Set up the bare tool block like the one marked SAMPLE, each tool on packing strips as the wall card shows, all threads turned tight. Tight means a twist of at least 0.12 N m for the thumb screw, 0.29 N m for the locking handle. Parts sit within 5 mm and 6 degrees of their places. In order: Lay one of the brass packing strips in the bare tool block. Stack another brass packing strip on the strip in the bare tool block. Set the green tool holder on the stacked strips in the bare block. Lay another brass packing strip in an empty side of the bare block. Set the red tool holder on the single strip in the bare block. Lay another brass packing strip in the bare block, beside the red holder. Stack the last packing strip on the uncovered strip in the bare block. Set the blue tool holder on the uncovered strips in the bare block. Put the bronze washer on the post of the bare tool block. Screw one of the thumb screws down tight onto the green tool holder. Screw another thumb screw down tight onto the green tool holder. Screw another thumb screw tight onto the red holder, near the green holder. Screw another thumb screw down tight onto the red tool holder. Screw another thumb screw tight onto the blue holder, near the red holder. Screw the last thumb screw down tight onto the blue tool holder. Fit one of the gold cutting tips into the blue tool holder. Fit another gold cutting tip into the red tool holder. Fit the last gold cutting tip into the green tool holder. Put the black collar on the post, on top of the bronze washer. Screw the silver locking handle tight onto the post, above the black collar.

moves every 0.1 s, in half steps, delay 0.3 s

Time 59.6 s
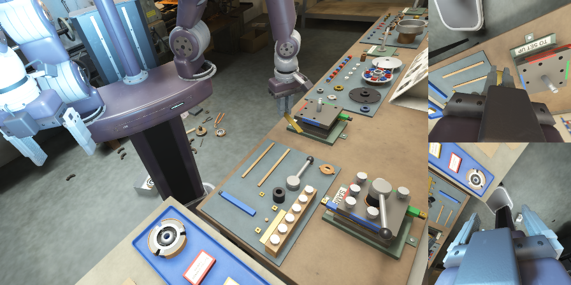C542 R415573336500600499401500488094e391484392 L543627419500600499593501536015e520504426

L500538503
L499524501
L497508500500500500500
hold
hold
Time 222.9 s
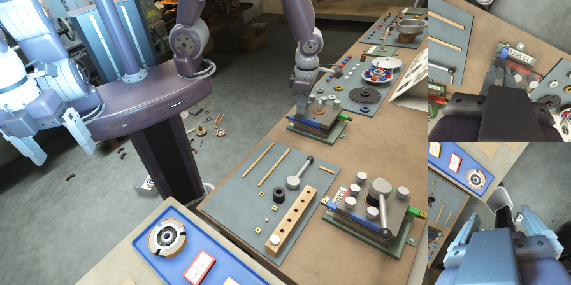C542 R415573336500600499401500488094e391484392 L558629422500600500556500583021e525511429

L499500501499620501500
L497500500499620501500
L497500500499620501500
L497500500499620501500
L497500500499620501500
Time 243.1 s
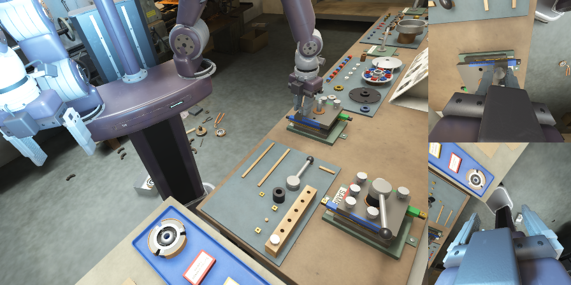C542 R415573336500600499401500488094e391484392 L558630422500600500445500583027e526512429

L497460497500498500500
L492458486500488500500
L484464466500472500500
L472474433500446500500
L459484403501420501511
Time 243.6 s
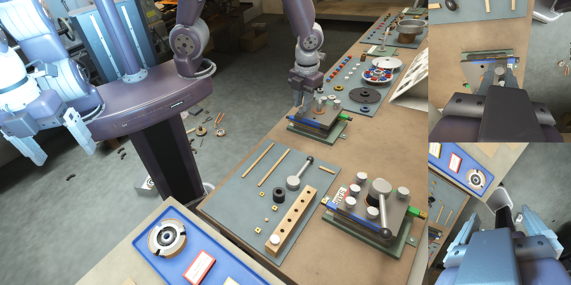C542 R415573336500600499401500488094e391484392 L558625421500600500443500582027e524509429

L451492383500406500500
L447498376500400500500
L447504373500396500500
L447510373500396500500
L446516372499396499500
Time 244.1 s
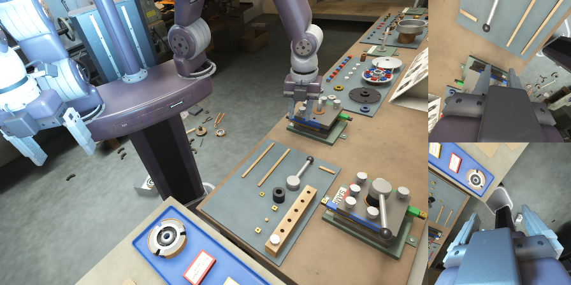C542 R415573336500600499401500488094e391484392 L549620398501600500405500532038e516505419

L446518372497396500500
L446520372497396500500
L444522373497398500500
L446524372497398497500
L447526373497398497500
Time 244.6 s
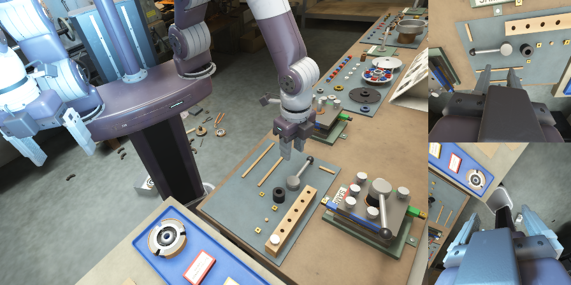C542 R415573335500600499401500488094e391484392 L535624364500600501420501440038e509511399

L449526380497400500500
L453524387497406500500
L461522404496422499500
L468520426496440499500
L478516451497460500500
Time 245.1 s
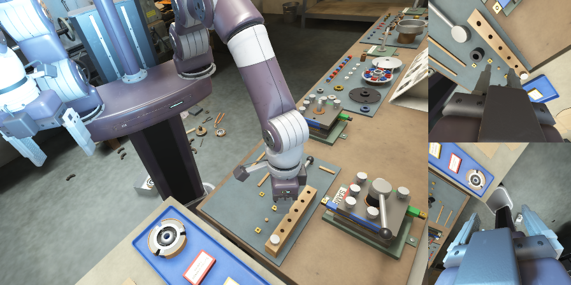C542 R415573335500600499401500488094e391484392 L520631327500600502509502400038e500529376

L488512470497476500500
L496506487497488500500
hold
hold
hold
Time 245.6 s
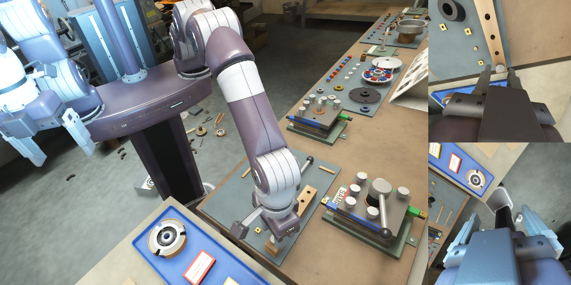C542 R415573335500600499401500488094e391484393 L515635315500600501542501409038e497539370

hold
hold
hold
L501498501
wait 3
L500508503
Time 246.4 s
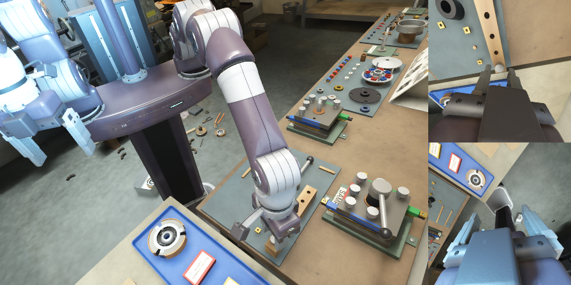C542 R415573335500600499401500488094e391484392 L515635315500600500543500410038e497540370

L499516504500498500500
L500520503
L500518503
L500514503
L500510503
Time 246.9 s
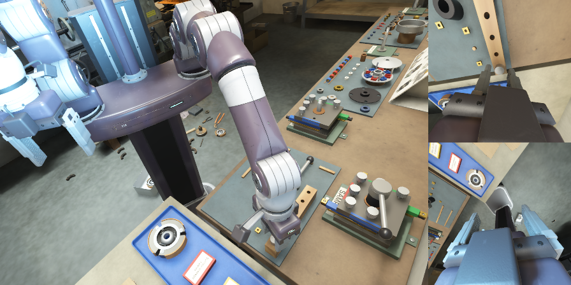C542 R415573335500600499401500488094e391484392 L515638315500600500543500410038e497541369

hold
L499502501500500500462
hold
hold
hold
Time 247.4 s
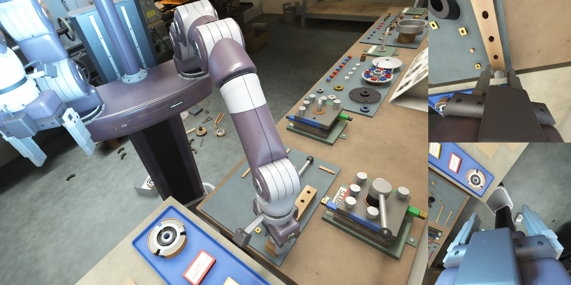C542 R415573335500600499401500488094e391484392 L516641315500600500543500410038e497544369

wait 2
L500480503
L500462503
L501450501
L501446504
L507448519500492500500
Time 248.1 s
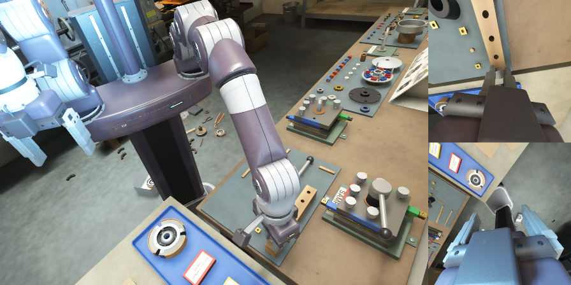C542 R415573335500600499401500488094e391484392 L515640315500600500543500410021e497543369

L516454534500478500500
L534462564500460500500
L548466593500442500500
L557472611500430500500
L560478620503426500500
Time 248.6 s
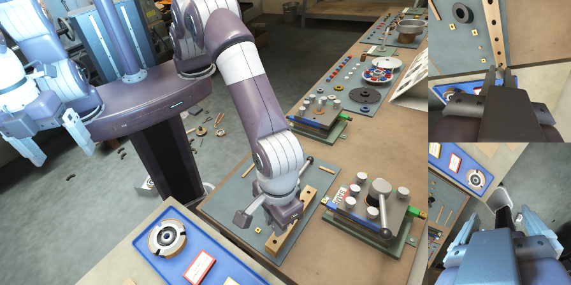C542 R415573335500600500401500488094e391484392 L517627318500600500550500413021e497531373

L561484621503424500500
L560488620503424500500
L560490620503424500500
L561494621503424500500
L563498620501424499500
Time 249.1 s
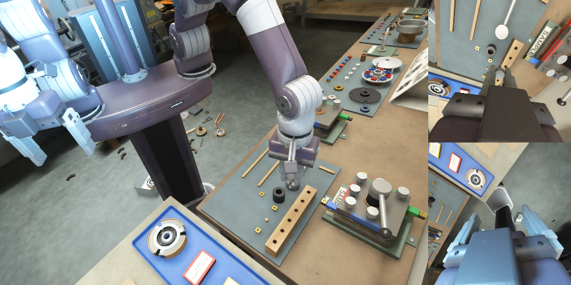C542 R415573335501600500401500488094e391484392 L534621350500600499594500465021e507513393

L561500619501424499500
L560502620503424500500
L560504620504426499500
L559504616503428497500
L556506607501432499500
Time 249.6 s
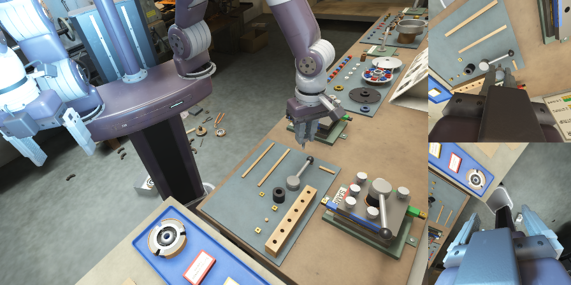C542 R415573335501600500401500488094e391484392 L548620378500600499596501528021e514509407

L546506591501442499500
L535506571503456500500
L525504549503470500500
L516504529501482499500
L505502514501492499500
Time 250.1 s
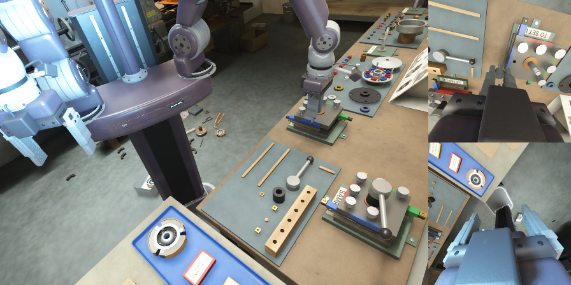C542 R415573336500600499401500488094e391484392 L563622407500600499561501579021e523509423

hold
hold
hold
hold
hold
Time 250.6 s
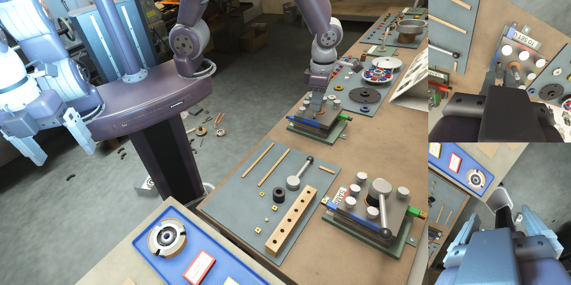C542 R415573336500600499401500488094e391484392 L567623415500600500548500588021e526510426

L497498497
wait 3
L496502501
L496508501
L497510500
L499510501
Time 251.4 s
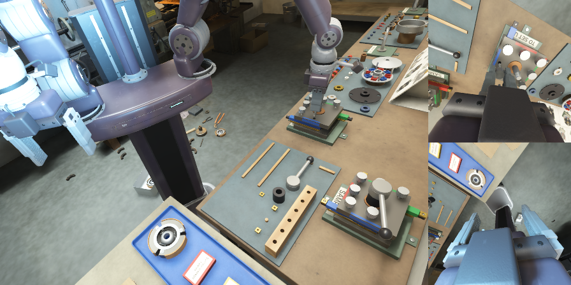C542 R415573336500600499401500488094e391484392 L567623414500600500548500587021e526510426

L499510501
L497508500
L497504500
hold
hold
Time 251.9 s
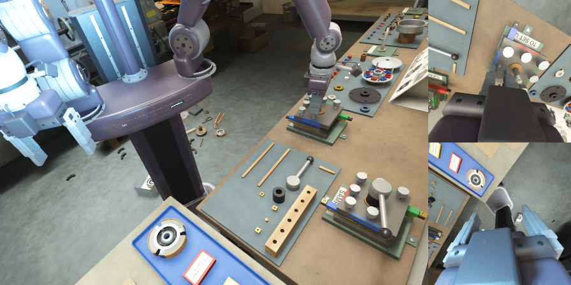C542 R415573336500600499401500488094e391484392 L567626414500600500548500587021e527512426

hold
L499506501
L499516501
L499516501
L497508500500508500500
L499502501499548499500
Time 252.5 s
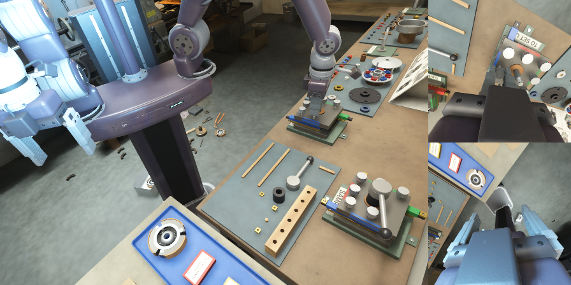C542 R415573336500600499401500488094e391484392 L567628414500600500548500587021e528513425

L499502501499594499500
L499502501500616500500
L499502501500622500500
L499502501499622501500
L499502501499622501500
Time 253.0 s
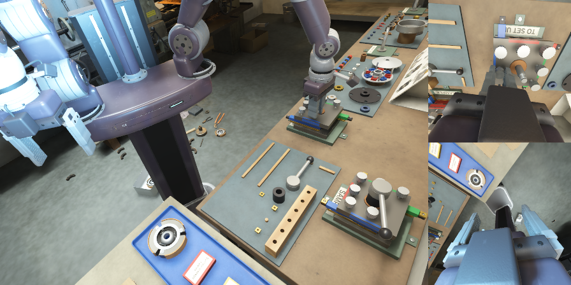C542 R415573335500600499401500488094e391484392 L567629414500600500588500548021e529515425

L499502501499622501500
L499502501499622501500
L499502501499622501500
L499502501499622501500
L499502501499622501500
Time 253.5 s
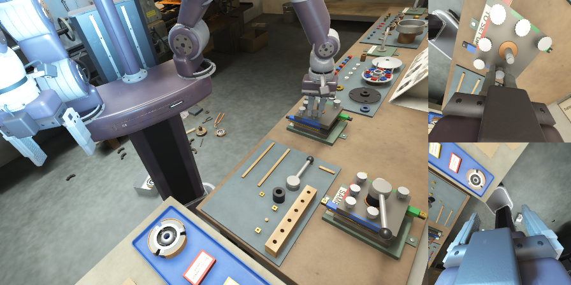C542 R415573336500600499401500488094e391484392 L567629414500600500587500451021e529515425

L499502501500622500500
L499502501500622500500
L499502501499622501500
L499502501499622501500
L500502500499622501500
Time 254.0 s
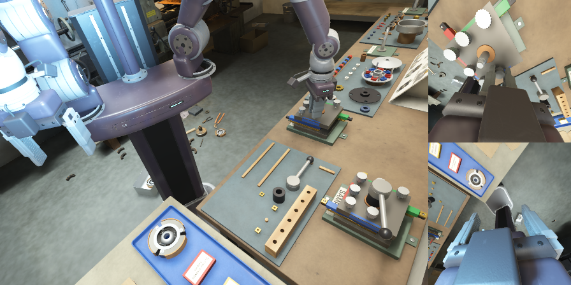C542 R415573336500600499401500488094e391484392 L567630414500600500493500400021e529515425

L500502500500622500500
L500502500500622500500
L500502500499622501500
L499502501499622501500
L499502501499622501500
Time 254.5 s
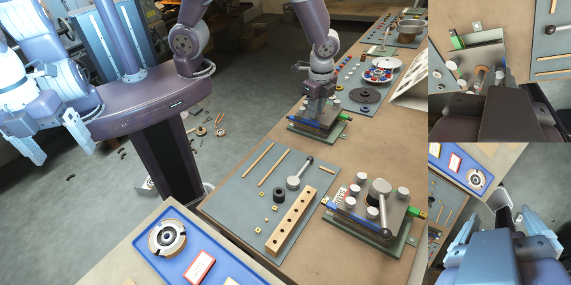C542 R415573336500600499401500488094e391484392 L567630414500600500407500463021e529515425

L497502500499622501500
L497502500499622501500
L497502500499622501500
L497502500499622501500
L497504500499614501510
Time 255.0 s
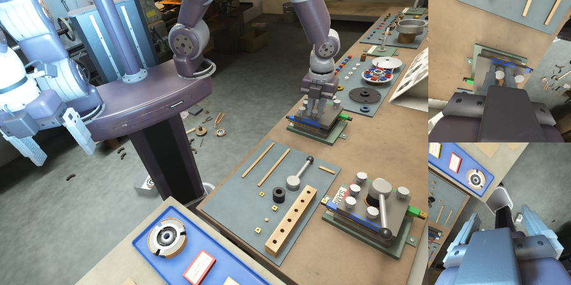C542 R415573336500600499401500488094e391484392 L567630414500600500426500567021e529515425

L497504500500572500506
L499502501499528499500
hold
hold
hold
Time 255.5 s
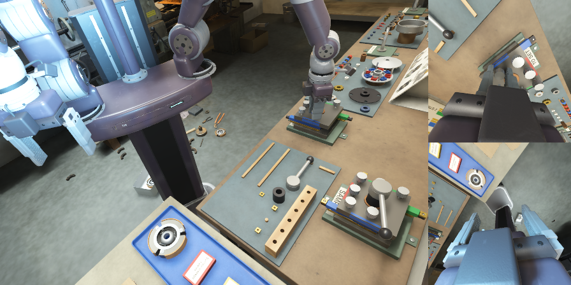C542 R415573336500600499401500488094e391484392 L567631414500600501505499600027e529515425

L497496500500450500500
L499494499500400500500
L500494500500380500500
L499496501500380500500
L499498501503380500500
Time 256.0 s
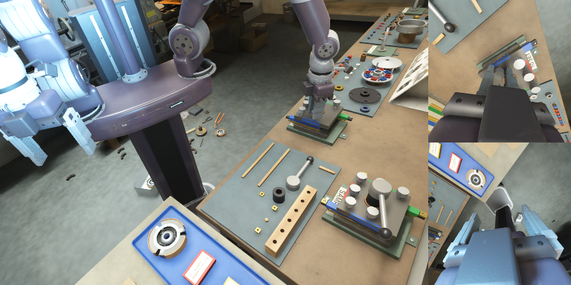C542 R415573336500600499401500488094e391484392 L567630414500600500481500598027e529515425

L497498500503380500500
L497498500501380499500
L497498500500380500500
L499498501500380500500
L499498501501378499500
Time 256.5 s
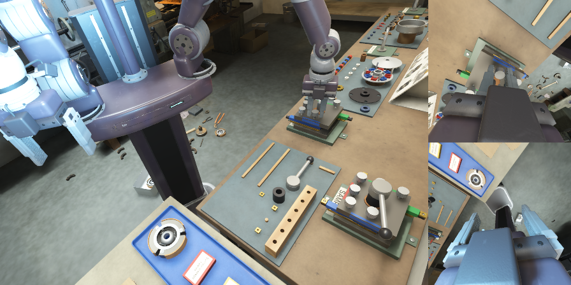C542 R415573336500600499401500488094e391484392 L567630414500600500403500526027e529515425

L499498501501378499500
L497498500500380500500
L497498500500380500500
L497498500500380500500
L499498501501380499500
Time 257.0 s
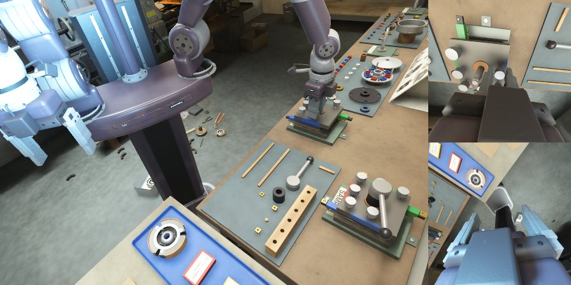C542 R415573336500600499401500488094e391484392 L567630414500600500444500417027e529515425

L499498501501380499500
L497498500500380500500
L497498500500380500500
L499498501501380499500
L499498501501380499500
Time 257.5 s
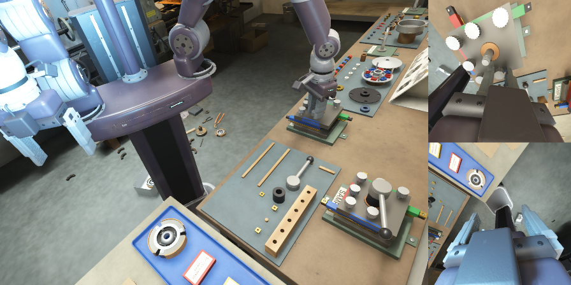C542 R415573336500600499401500488094e391484392 L567630414500600500540500409027e529515425

L497498500501380499500
L497498500501378499500
L499498501500378500500
L499498501499380499500
L499498501501380499500
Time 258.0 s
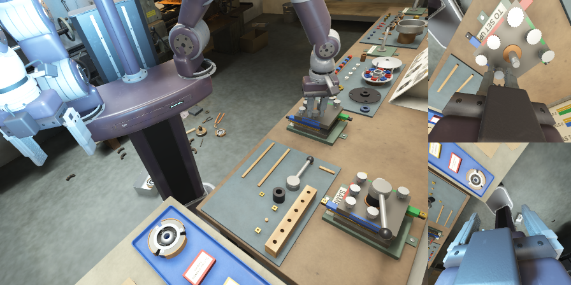C542 R415573336500600499401500488094e391484392 L567630414500600500600500497027e529515425

L497498500501388499473
L497498500501430499500
L499498501500474500500
hold
L499498501500508500500
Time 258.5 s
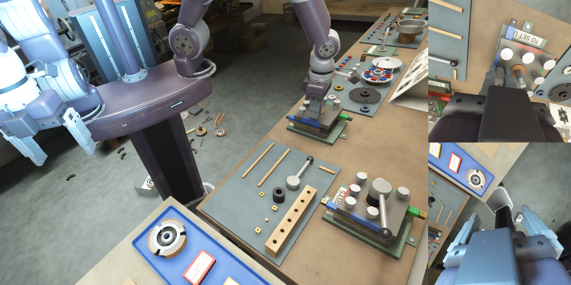C542 R415573336500600499401500488094e391484392 L567630414500600500549500587021e529515425

L499498501500550500500
L499498501500596500500
L499498501499616499500
L499498501497620500500
L499498501499620501500
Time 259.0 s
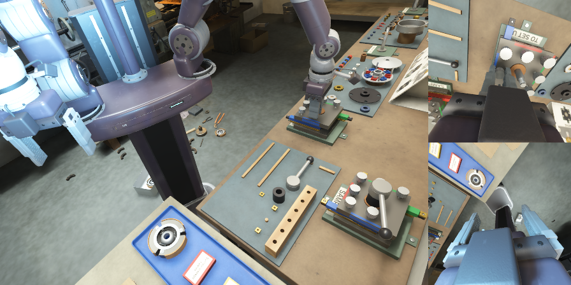C542 R415573335500600499401500488094e391484392 L567630414500600500568500573021e529515425

L499498501499620501500
L499498501499620501500
L499498501499622501500
L499498501499622501500
L499498501499620501500
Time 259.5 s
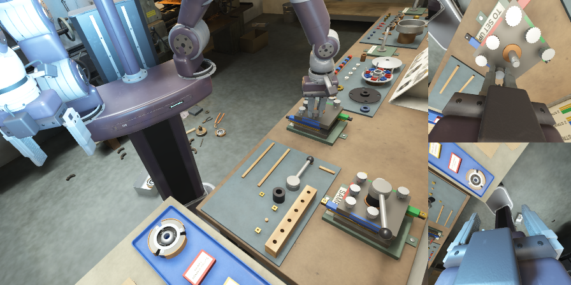C542 R415573335500600499401500488094e391484392 L567630414500600500592500461021e529515425

L499498501500620500500
L499498501500620500500
L499498501500620500500
L499498501499620501500
L499498501499620501500
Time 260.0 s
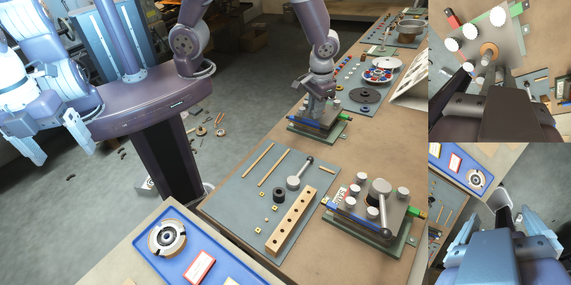C542 R415573336500600499401500488094e391484392 L567630414500600500515500401021e529515425

L499498501500620500500
L500498500499622499500
L500498500497622500500
L499498501499620501500
L499498501500620500500
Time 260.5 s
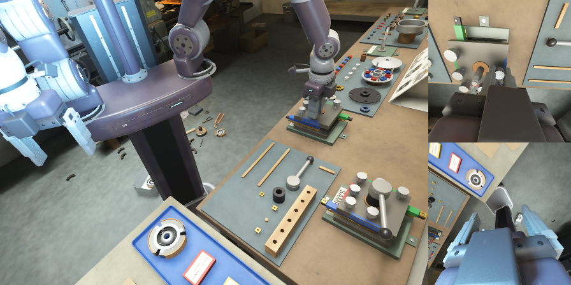C542 R415573336500600499401500488094e391484392 L567630414500600500418500443021e529515425

L499498501499620501500
L499498501499620501500
L499498501500620500500
L499498501500622500500
L499498501499622501500
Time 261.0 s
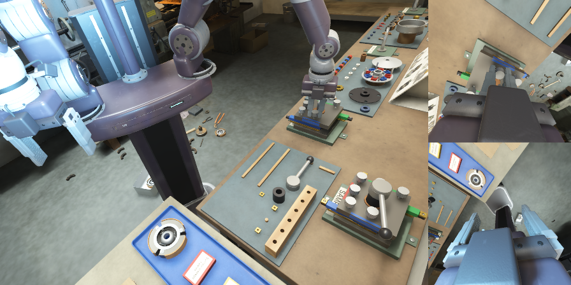C542 R415573336500600499401500488094e391484392 L567630414500600500413500550021e529515425

L499498501499612501510
L499498501500570500506
L499498501500526500500
hold
hold
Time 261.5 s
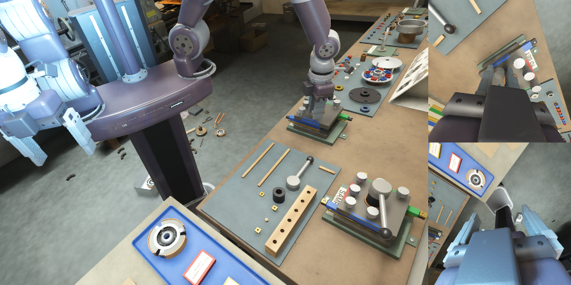C542 R415573335500600499401500488094e391484392 L567630414500600500500500600031e529515425

L497498500
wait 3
L499498501500450500500
L499498501500400500500
L497498500501382499500
L497498500501380499500
